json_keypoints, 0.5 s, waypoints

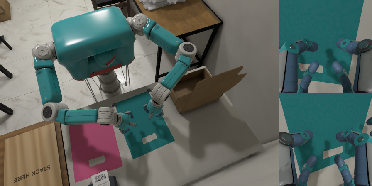R 514 14 87, 1 42 -91, 70 64 31, 56, tips 0 -36 123, 33 0 122, 0 33 122, -33 0 122. L 503 151 71, -1 -16 -99, -69 71 -11, 46, tips 0 33 122, 26 0 120, 0 -26 120, -26 0 120. Base. Camera 811 -24 944, -46 16 -88, 39 92 -3
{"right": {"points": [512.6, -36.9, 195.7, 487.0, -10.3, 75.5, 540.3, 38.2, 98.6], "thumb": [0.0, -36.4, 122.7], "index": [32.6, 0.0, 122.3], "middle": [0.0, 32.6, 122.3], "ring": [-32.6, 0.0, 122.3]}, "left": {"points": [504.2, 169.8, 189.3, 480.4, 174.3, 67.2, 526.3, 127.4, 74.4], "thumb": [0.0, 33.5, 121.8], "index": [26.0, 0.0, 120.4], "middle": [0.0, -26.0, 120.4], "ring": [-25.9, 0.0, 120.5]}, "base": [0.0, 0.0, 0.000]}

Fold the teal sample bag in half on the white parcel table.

{"right": {"points": [511.7, -36.5, 187.1, 484.6, -10.8, 66.3, 540.7, 40.0, 90.8], "thumb": [0.0, -36.3, 122.6], "index": [36.9, 0.0, 123.0], "middle": [0.0, 36.9, 123.0], "ring": [-36.9, 0.0, 123.0]}, "left": {"points": [508.4, 171.3, 181.6, 479.9, 180.8, 58.7, 535.8, 123.6, 67.6], "thumb": [0.0, 36.4, 123.6], "index": [36.9, 0.0, 123.7], "middle": [0.0, -36.8, 123.7], "ring": [-36.8, 0.0, 123.7]}, "base": [-0.2, 0.0, 0.000]}
